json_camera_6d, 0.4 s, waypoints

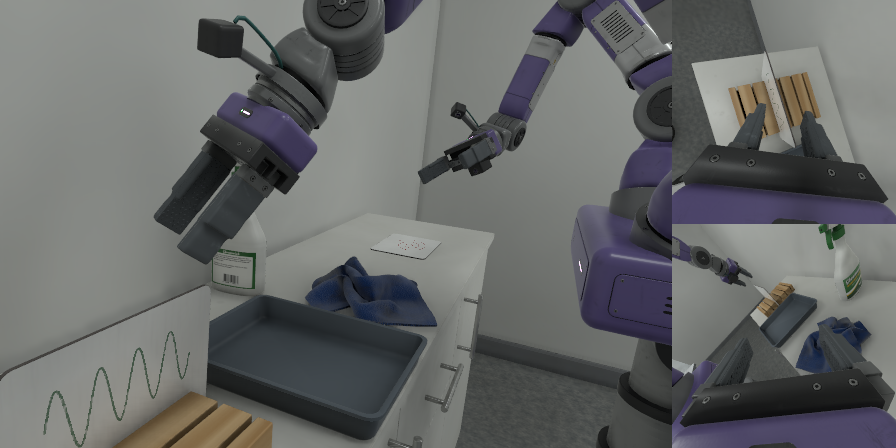R 205 -105 868, -71 42 -57, -55 19 82, 94. L -127 5 392, -61 79 -7, -59 -39 70, 50. Camera 338, 7 -97 -23
{"right": {"position": [0.205, -0.105, 0.868], "rotation": [-0.447, -0.889, -0.097, -0.546, 0.186, 0.817], "gripper": 0.094}, "left": {"position": [-0.127, 0.005, 0.392], "rotation": [-0.530, -0.468, -0.707, -0.592, -0.393, 0.704], "gripper": 0.050}}

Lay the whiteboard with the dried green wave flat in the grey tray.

{"right": {"position": [0.205, -0.105, 0.868], "rotation": [-0.448, -0.889, -0.097, -0.546, 0.186, 0.817], "gripper": 0.094}, "left": {"position": [-0.153, 0.025, 0.413], "rotation": [-0.326, -0.297, -0.898, -0.895, -0.208, 0.394], "gripper": 0.050}}
